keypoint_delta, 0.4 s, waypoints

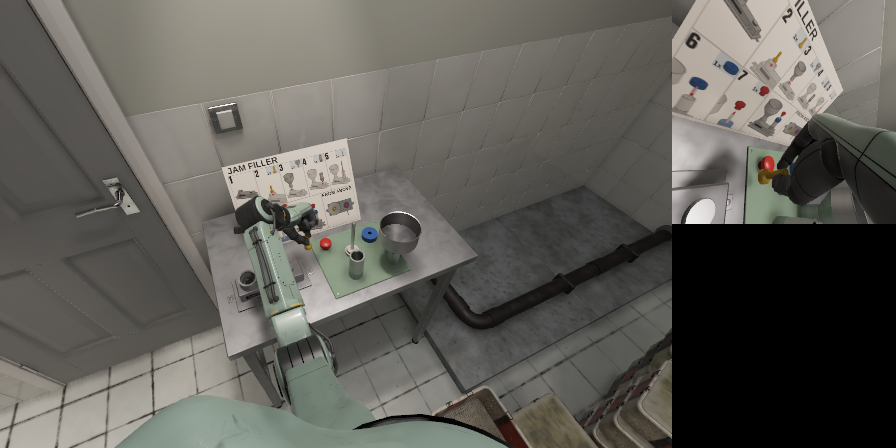R -89 724 600, 37 93 -5, 23 -4 97, 0, tips 19 42 148, 22 68 150, 8 53 77, -14 50 69. Base. Head 45 48. Camera 853, 0 74 67, 100 0 0

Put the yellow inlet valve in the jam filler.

R426485451500500500499500500t501508498i502492497m500501499r500501499 B500500500 E499500
